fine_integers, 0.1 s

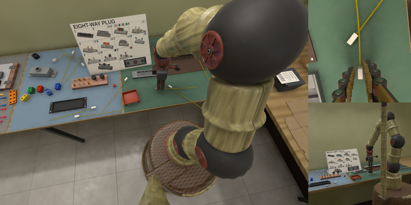R 393 -78 45, 0 0 -100, -89 45 0, 18. Base. Camera 28 162 736, 37 -20 -91, -47 -88 0
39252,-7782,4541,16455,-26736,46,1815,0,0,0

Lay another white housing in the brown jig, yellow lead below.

39228,-7694,3414,16216,-26870,46,1736,0,0,0
